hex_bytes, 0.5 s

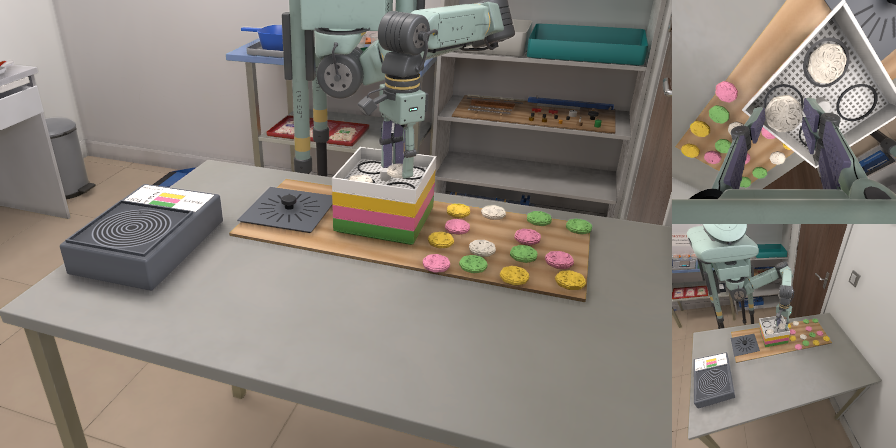R 114 490 1114, 0 100 0, -40 0 92, 49. Base. Camera 656, -1 49 87, 100 2 0

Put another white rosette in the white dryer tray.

8017F98128008008009BF800800800
